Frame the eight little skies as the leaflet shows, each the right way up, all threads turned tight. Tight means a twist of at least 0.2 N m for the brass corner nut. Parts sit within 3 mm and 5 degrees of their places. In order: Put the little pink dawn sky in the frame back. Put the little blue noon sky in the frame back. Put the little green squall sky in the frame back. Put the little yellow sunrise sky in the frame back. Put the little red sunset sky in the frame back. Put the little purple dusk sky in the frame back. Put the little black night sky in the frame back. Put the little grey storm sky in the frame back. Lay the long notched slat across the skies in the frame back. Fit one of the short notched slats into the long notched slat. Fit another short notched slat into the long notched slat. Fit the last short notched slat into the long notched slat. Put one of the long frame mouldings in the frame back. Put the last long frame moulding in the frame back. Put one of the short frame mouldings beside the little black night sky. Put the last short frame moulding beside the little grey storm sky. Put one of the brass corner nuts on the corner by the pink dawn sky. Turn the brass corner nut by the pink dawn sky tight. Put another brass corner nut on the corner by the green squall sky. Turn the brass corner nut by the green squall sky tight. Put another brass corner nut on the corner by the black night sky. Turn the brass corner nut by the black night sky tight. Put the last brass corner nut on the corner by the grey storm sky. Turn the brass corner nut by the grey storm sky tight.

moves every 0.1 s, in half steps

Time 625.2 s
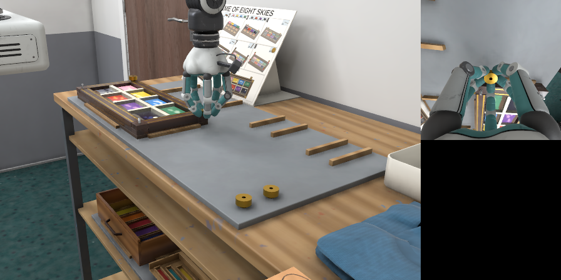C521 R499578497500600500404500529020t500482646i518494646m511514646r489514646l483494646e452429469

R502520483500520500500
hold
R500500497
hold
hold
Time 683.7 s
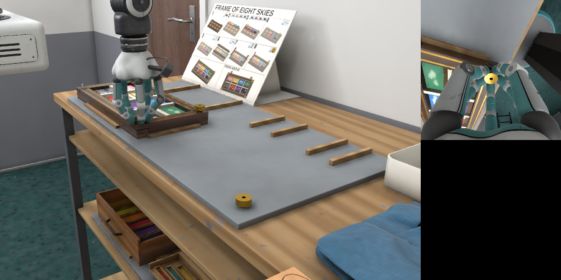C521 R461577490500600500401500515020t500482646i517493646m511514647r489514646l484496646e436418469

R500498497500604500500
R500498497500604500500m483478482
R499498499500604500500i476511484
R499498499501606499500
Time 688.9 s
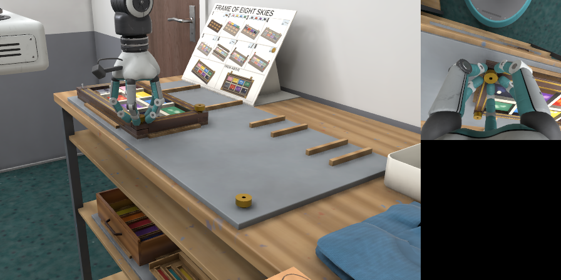C521 R461577490500600500500500600033t500476647i523493646m514520646r485520646l477493646e436418469

R499498499500396500500
R499498499500396500500
R500500497500396500500
R500500497500396500500
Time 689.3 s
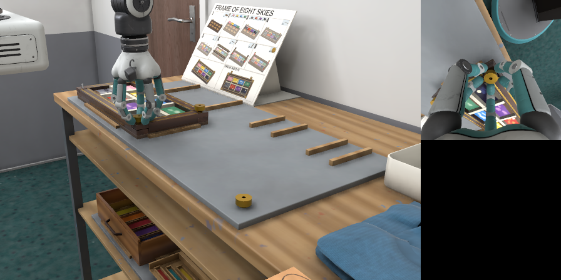C521 R461577490500600500430500571033t500476647i523493646m514520646r485520646l477493646e436418469

R500498497500396500500
R500498497500396500500
R500498497501396499500t500501500
R500498497501394499500t500505500i497501500m498497500r502497500l503501500
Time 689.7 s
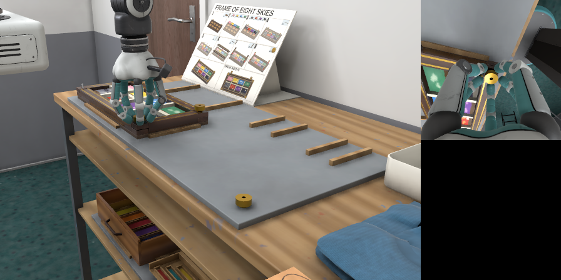C521 R461577491500600500400500502033t500476647i523493646m514520646r485520646l477493646e436418469

R500498497500394500500t500506500i496501500m497496500r503496500l505501500
R497498497500412500500t500506500i496501500
R497498497500452500500t500506500i495501500m497496500r503496500l505501500
Rt500501499i495501500m500499500r503496500l505502500
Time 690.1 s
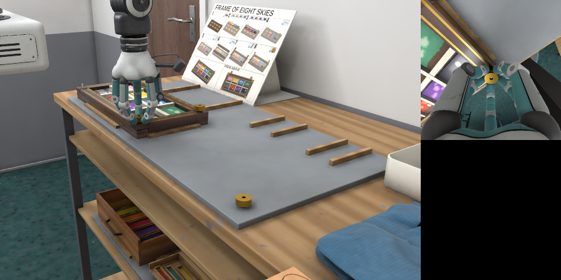C521 R461577491500600500412500452024t500481648i519494647m511517647r488516647l482494647e436418469

R500500497i495502500r503496500l505502500
Rt500506497i496501498m498495498r503497498l504501498
R500500497500516500500t500514494i487504492m491487492r508489492l513504492
R500500497500556500500t500520490i477507485m486479485r514481485l522507485
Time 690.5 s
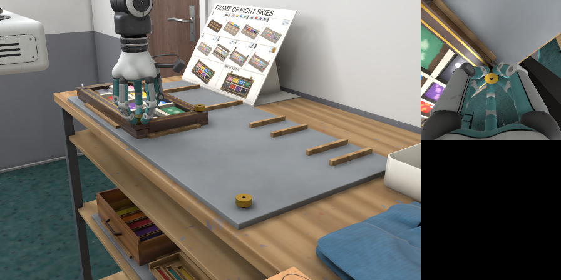C521 R461577491500600500408500461021t500482647i518494647m511516647r490515647l484495646e436418469

R500500497501590501500t500522488i474509482m484477482r516478482l525508482
R498498496501604501500l524507483
R498498496500604500500r514478483l523507484
R497498497500604500500t500520488
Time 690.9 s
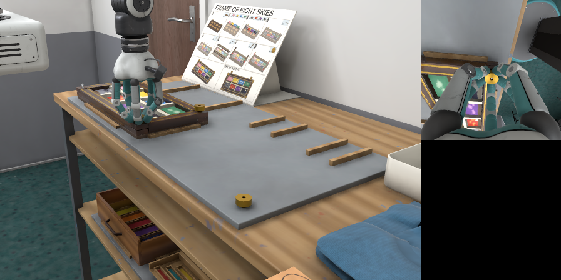C521 R461577491500600500406500535020t500483647i517495646m510516646r490515646l485495646e436418469

R497498497500604500500
R497498497500606500500
R497498497500606500500
R499498499500604500500
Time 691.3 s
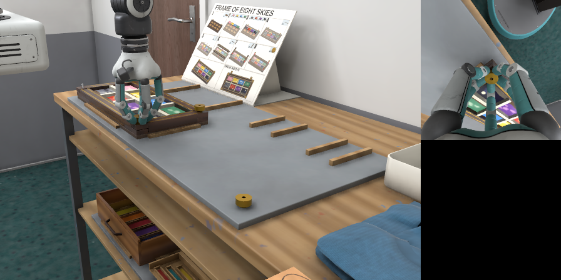C521 R461577490500600500459500591020t500483647i517495646m510516646r490515646l485494646e436418469

R499498499500604500500
R499498499501604501500
R499498499503606500500m486476483r514478483l523509484
R497498500501606499500
